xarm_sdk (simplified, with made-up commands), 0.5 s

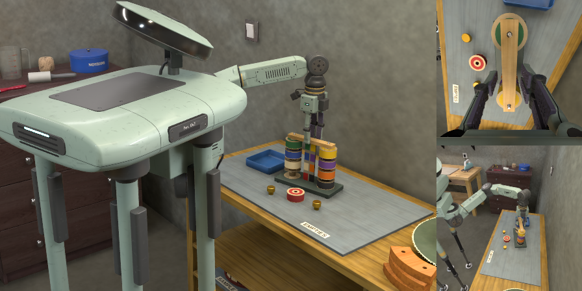R 752 -58 191, 0 0 -100, 100 -3 0, 42. Base. Camera -832 -916 866, 73 58 -37, 62 -79 0
arm.set_servo_cartesian([752.1, -57.8, 191.4, -179.9, -0.2, 88.0])
arm.set_gripper_position(296)
base.move(0.0, 0.0, 0.0)

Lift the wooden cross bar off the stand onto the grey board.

arm.set_servo_cartesian([752.2, -57.8, 188.1, -180.2, 0.2, 88.1])
arm.set_gripper_position(140)
base.move(0.1, -0.1, 0.0)
